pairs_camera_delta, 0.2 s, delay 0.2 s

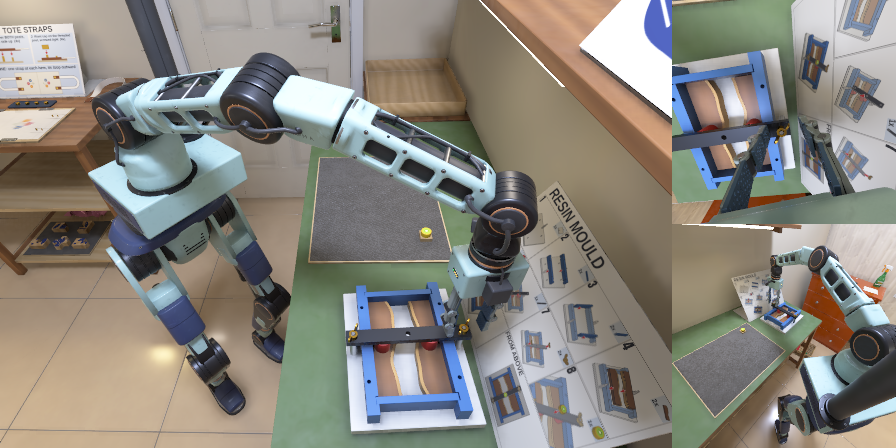R 237 178 665, 5 72 69, 99 -14 7, 52. Base. Camera 709, -4 -72 -70

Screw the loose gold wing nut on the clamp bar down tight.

position x=-3 y=+1 z=-1 rotation rx=-2.4 ry=-37.3 rz=-35.5 | base forward=+0 left=+0 turn_left=+0.0
